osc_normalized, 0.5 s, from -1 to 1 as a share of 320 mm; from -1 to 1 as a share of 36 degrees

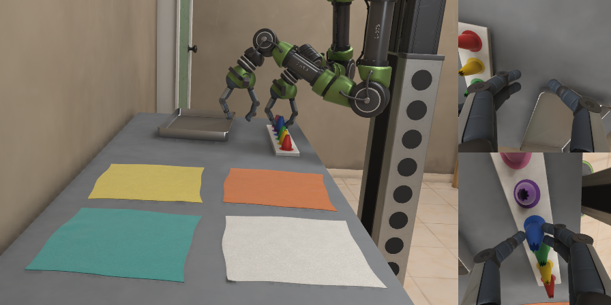R 271 -47 57, 0 0 -100, -99 15 0, 25, tips 0 -23 145, 12 19 147, -12 19 147. L 426 99 107, 0 0 -100, 100 7 0, 44, tips 0 31 145, 12 -30 147, -12 -29 147. Base. Camera 490 1510 397, -3 -96 -28, -100 1 5

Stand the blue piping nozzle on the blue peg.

[0.000, -0.001, -0.039, 0.000, 0.000, 0.000, 0.84, 0.000, 0.000, 0.000, 0.000, 0.000, 0.000, 0.000, 0.000, 0.000, 0.000, 0.000, 0.000, 0.000, 0.000, 0.000, 0.30, 0.000, 0.000, 0.000, 0.000, 0.000, 0.000, 0.000, 0.000, 0.000, 0.000, 0.000, 0.000]
